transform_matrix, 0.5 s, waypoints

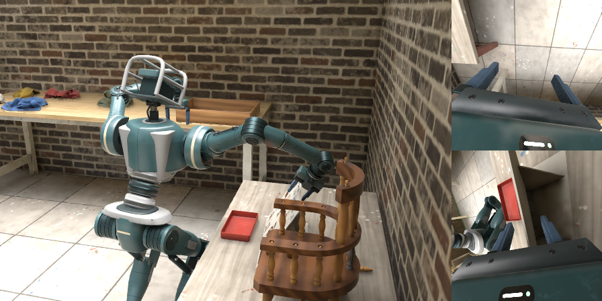R 122 -607 241, 21 54 -82, 20 -84 -50, 56. L 501 165 369, 0 0 -100, 0 100 0, 110. Base. Camera -1457 -996 965, 86 39 -32, 41 -91 0
right matrix: 0.957 0.195 0.213 0.122 0.053 -0.843 0.535 -0.607 0.284 -0.501 -0.817 0.241; gripper: 0.056
left matrix: -1.000 -0.001 -0.001 0.501 -0.001 1.000 0.000 0.165 0.001 0.000 -1.000 0.369; gripper: 0.110
base: 0.000 0.000 0.000

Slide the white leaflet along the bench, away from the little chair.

right matrix: 0.957 0.195 0.213 0.122 0.053 -0.844 0.534 -0.607 0.284 -0.500 -0.818 0.241; gripper: 0.012
left matrix: -1.000 -0.001 -0.001 0.501 -0.001 1.000 0.000 0.165 0.001 0.000 -1.000 0.370
